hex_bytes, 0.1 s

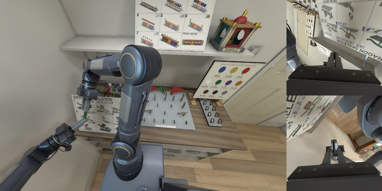R -311 435 278, -31 77 -55, 74 -17 -65, 18. L -331 496 240, 66 -3 75, -73 17 66, 3. Base. Head -86 49. Camera 761, 0 76 65, 100 0 0

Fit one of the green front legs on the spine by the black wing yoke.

8008008008067FE80CFF5800800800800800800FEE800800800800800
